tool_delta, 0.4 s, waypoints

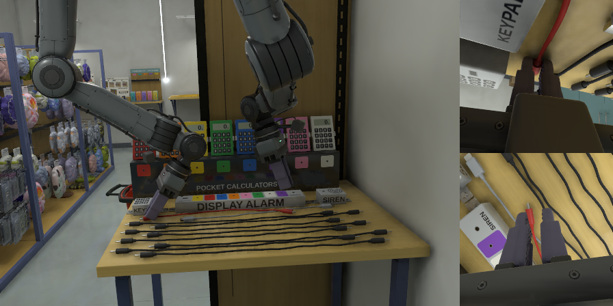R 133 294 944, 32 94 -12, -37 0 -93, 16. L -220 367 948, -54 82 -15, 28 0 -96, 10. Base. Camera 1185, -1 22 98, 100 4 0

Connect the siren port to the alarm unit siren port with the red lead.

R446487523500533500500 L478498471508546522490 B500500500
